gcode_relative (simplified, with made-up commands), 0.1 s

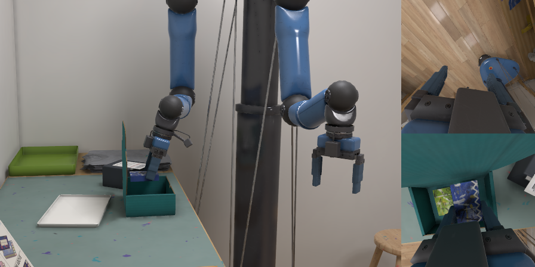R 367 -114 95, 23 -21 -95, -68 -74 0, 57. L 363 507 167, 0 0 -100, 0 -100 0, 94. Base. Camera 1618 1006 527, -79 -58 -18, -59 80 2

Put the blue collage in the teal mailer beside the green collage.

T1 G91 G1 X0.1 Y-0.1 Z-3.3 A0.0 B0.0 C0.0 S51.5
